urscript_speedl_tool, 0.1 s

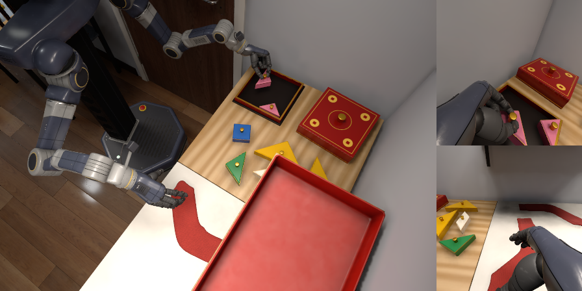R -182 876 293, 42 82 39, 68 0 -73, 96, tips 15 -12 123, 21 106 124, 4 106 125, -13 107 122, -28 104 102. L 153 925 765, 27 67 -69, -93 0 -36, 2, tips 15 -34 124, 16 -59 126, 7 -44 68, -10 -42 60, -21 -41 54. Base. Camera 1806, -3 90 44, 100 4 0

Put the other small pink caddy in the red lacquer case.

speedl(in_tool([0.000, 0.000, 0.000, 0.00, 0.00, 0.00]), a=5) # right
rq_move(0) # right
set_thumb([0.000, 0.000, 0.000]) # right
set_index([0.000, 0.000, 0.000]) # right
set_middle([0.000, 0.000, 0.000]) # right
set_ring([0.000, 0.000, 0.000]) # right
set_little([0.000, 0.000, 0.000]) # right
speedl(in_tool([-0.050, 0.008, 0.042, 0.00, 0.00, 0.00]), a=5) # left
rq_move(255) # left
set_thumb([0.000, 0.000, 0.000]) # left
set_index([0.000, 0.000, 0.000]) # left
set_middle([0.000, 0.000, 0.000]) # left
set_ring([0.000, 0.000, 0.000]) # left
set_little([0.000, 0.000, 0.000]) # left
set_base([0.000, 0.000, 0.00])
